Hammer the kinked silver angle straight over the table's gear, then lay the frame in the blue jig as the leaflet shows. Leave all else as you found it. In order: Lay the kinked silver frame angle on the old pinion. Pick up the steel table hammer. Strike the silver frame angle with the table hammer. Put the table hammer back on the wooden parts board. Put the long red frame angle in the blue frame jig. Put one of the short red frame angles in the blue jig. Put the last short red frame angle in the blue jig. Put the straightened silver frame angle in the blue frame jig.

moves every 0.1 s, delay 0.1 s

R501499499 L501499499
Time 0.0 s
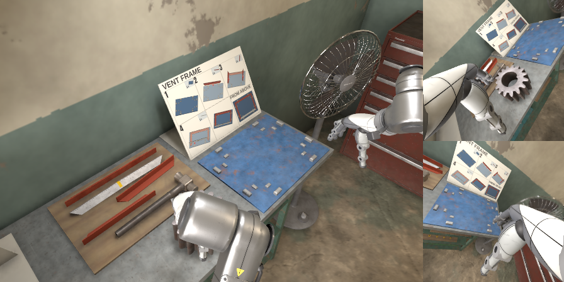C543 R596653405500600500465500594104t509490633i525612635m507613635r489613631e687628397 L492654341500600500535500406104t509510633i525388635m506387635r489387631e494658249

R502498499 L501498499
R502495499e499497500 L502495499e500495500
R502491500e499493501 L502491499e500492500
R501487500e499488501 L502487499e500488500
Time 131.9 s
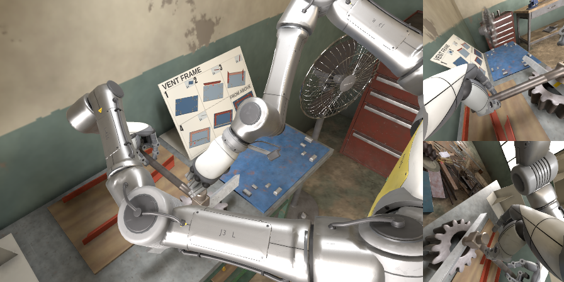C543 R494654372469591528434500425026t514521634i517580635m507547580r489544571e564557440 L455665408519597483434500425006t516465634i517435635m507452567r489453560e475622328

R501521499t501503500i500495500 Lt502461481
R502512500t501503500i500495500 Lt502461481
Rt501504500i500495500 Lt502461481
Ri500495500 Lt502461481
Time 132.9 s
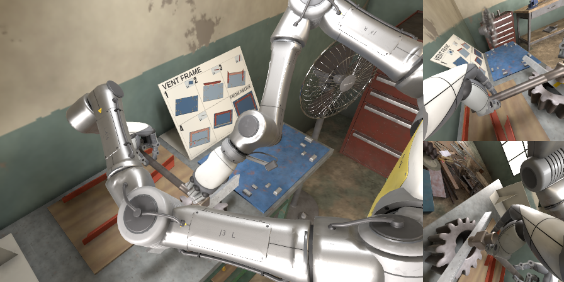C543 R493661372469591528434500425013t515529634i516570635m507547577r489544569e561565441 L455665408519597483434500425006t516465634i517435635m507452567r489453560e475622328

Rt505540482i508461480m500500497r500500497 Lt503461481
Rt505540483m500500497r500500497 Lt503461481
R502497500t504539483i508460480m500500497r500500497 Lt503461481
R501493500t504539483m500500497r500501497 Lt503461481
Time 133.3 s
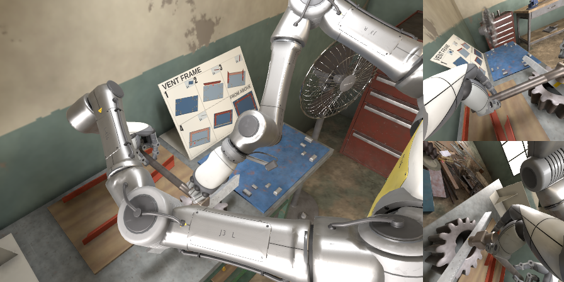C543 R493661372469591528434500425013t515530634i516570635m507548573r489544565e561565441 L455665408519597483434500425006t516465634i517435635m507452567r489453560e475622328

R500486501t504540482m500500497r500501497 Lt503461481
R499473502t504540482m500500497 Lt503461481
R497461505t504540482m500501497r500501498 L503497499t503461481
R493448509t504540483e520455489 L503497498t503461481
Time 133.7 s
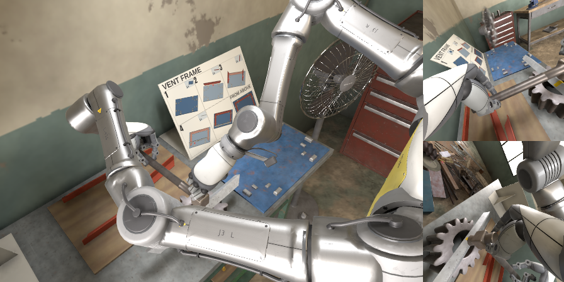C543 R493657373469591528434500425013t515530634i516570635m507548570r489545562e563560441 L454665408519597483434500425006t516465634i517435635m507452567r489453560e475622328

R487442513t504540483r500501499e523449483 Lt503461481
R480443519t504540482r500501499e523450478 L503498498t503461481
R476448523t504540482e519456474 Lt503461481
R474454526t504540482e514463469 L502499499t503461481
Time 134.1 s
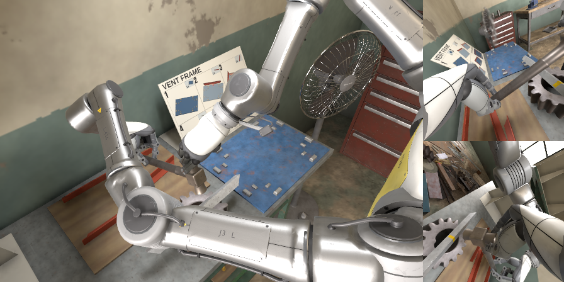C543 R487636378469591527434500425013t515530634i516570635m507549568r489546560e572541435 L454665407519597483434500425006t516465634i517435635m507452567r489453560e475622328

R475462525t504540482e508471467 Lt503461481
R481473519t504540482e502482471 Lt503461481
R489482512t504540482e498490480 Lt503461481
R496490505t504540482e497496488 Lt503461481
